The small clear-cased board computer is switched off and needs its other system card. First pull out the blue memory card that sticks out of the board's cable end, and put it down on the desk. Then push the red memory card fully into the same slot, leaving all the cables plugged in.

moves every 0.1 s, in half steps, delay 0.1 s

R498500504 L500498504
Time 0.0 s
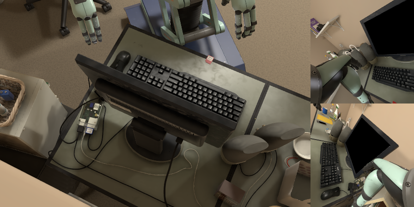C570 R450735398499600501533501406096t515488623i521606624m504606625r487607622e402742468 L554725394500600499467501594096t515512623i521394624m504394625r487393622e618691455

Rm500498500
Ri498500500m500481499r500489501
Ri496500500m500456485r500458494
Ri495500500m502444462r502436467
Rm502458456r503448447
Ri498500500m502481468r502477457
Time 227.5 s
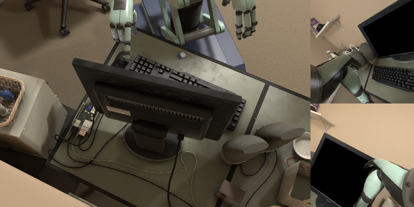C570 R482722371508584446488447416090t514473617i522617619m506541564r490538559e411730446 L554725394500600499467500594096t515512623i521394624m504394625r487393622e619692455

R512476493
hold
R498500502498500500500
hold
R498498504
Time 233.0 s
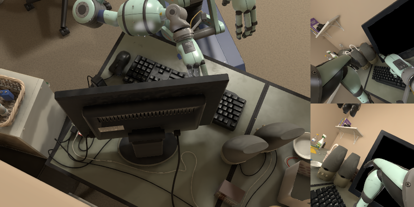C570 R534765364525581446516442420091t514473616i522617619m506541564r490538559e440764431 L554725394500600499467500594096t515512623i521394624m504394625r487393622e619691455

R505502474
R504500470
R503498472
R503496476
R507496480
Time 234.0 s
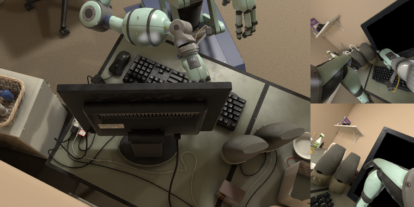C570 R538765349525581446516442420089t514473616i523612622m506541564r490538559e447764426 L554725394500600499467500594096t515512623i521394624m504394625r487393622e619691455

R507498474i500509495e525492483
R507498474i499512493
R505498474i498508495
R503498478i497505497
R501498482i498505497
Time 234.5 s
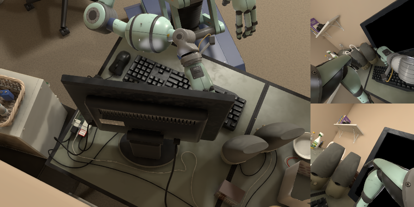C570 R540765342525581446516442420092t514473616i522618619m506541564r490538559e450763424 L554725394500600499467500594096t515512623i521394624m504394625r487393622e619691455

hold
R498498498
Ri500503498
Ri501502499
Ri502499500
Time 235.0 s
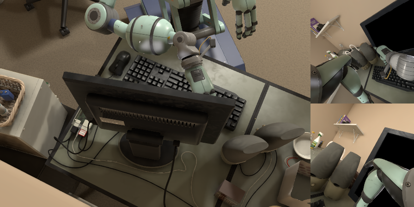C570 R540765340525581446516442420092t514473616i522620618m506541564r490538559e451763423 L554725394500600499467500594096t515512623i521394624m504394625r487393622e619691455

Ri502497502
R500498500i501495503
R500498498i500496502
R500498492i498497502
R499498486i497500500
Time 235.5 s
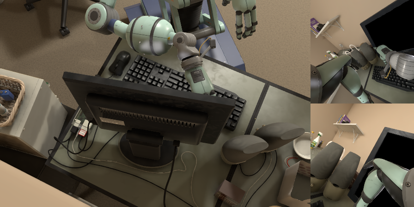C570 R540765339525581446516442420089t514473616i524612622m506541564r490538559e452763423 L554725394500600499467500594096t515512623i521394624m504394625r487393622e619691455

R497500480i496505497
R497500476i495505497
R495500476i495505497
R495498480
R493498482i498505497
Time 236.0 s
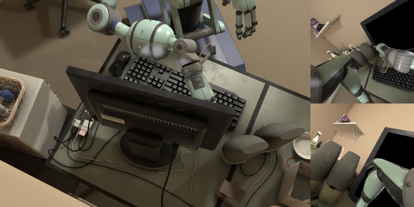C570 R540765333525581446517442420090t514473616i520614621m506541564r490538559e453762422 L554725394500600499467500594096t515512623i521394624m504394625r487393622e619691455

R493498484i501505497
R495498486i504505498
R498498492i505505498
R498498496i506505498
Ri503505497
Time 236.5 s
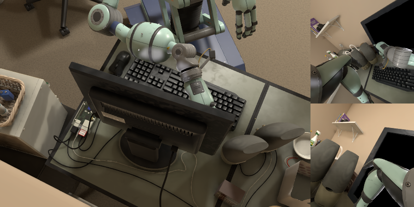C570 R539765330525581446516442420090t514473616i526616620m506541564r490538559e454761421 L554725394500600499467500594096t515512623i521394624m504394625r487393622e619691455

Ri499505497
Ri494506496
Ri492506497
R498498504i492502499
R499498516i492495503
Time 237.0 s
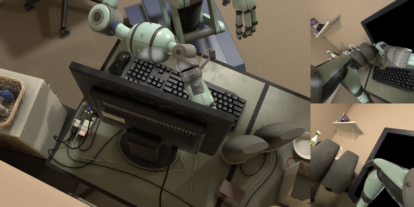C570 R539765330525581446517442420092t514473616i523620617m506541564r490538559e454761421 L554725394500600499467500594096t515512623i521394624m504394625r487393622e619691455

R500498532i494495503
R504498548i500496502
R503494560i504501500e496506504
R492486569504500502500i505503499
R478474571506500502500i504504498
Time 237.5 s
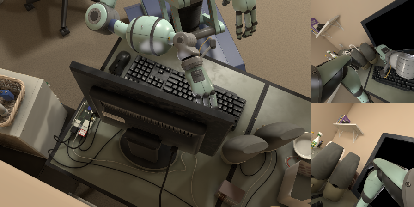C570 R539763343524581447516443420090t514473616i520615620m506541564r490538559e450762423 L554725394500600499467500594096t515512623i521394624m504394625r487393622e619692455

R461460566508500502500
R447450563512500501500
R441446561514500503500
R439446559514500503500e456454506
R439444557512500501500
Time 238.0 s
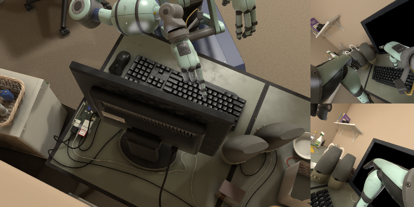C570 R527753359523586454517450415090t514473616i522614621m506541564r490538559e439756426 L554725394500600499467500594096t515512623i521394624m504394625r487393622e619692455

R439442557512500501500
R441446557514500503500
R445448555512500503500
R450454547510500501500
R456458540510500501500
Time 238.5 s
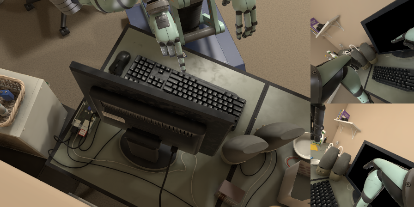C570 R512739374521591464518460410090t514473616i522614621m506541564r490538559e425743432 L554725394500600499467500594096t515512623i521394624m504394625r487393622e619692455

R464466534508500502500
R471474528506498500500
R483484517504500500500
hold
hold
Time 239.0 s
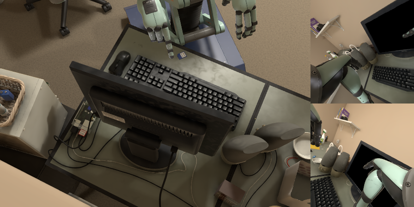C570 R505733380520593469518465408090t514473616i522614621m506541564r490538559e418736437 L554725394500600499467500594096t515512623i521394624m504394625r487393622e619692455

hold
hold
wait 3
R496498502
hold
hold
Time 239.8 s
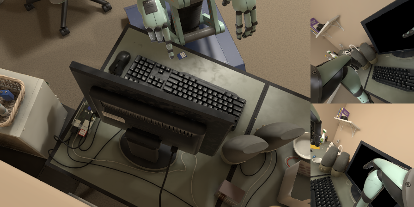C570 R504733380520593469518465408090t514473616i522615620m506541564r490538559e418735437 L554725394500600499467500594096t515512623i521394624m504394625r487393622e619692455

hold
hold
hold
hold
hold
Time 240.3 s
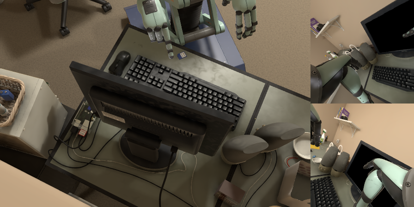C570 R504733380520593469518465408090t514473616i522615620m506541564r490538559e418736437 L554725394500600499467500594096t515512623i521394624m504394625r487393622e619692455

hold
hold
